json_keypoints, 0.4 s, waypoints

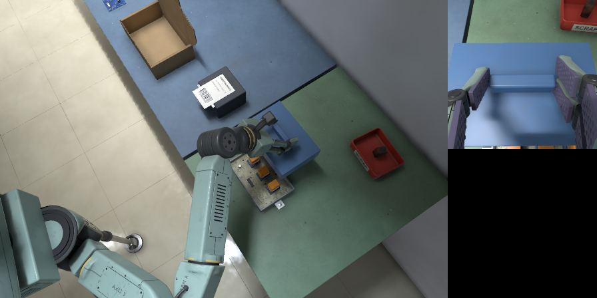R 824 22 160, 74 8 -67, 11 -99 0, 69. Base. Camera 583 -268 992, 9 36 -93, 90 -43 -8
{"arm": {"points": [735.5, 12.6, 240.9, 819.2, 66.2, 160.3, 828.6, -22.5, 160.4]}, "base": [0.0, 0.0, 0.000]}

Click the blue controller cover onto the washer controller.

{"arm": {"points": [655.7, -31.2, 227.2, 739.5, 17.1, 146.0, 747.8, -60.9, 146.0]}}
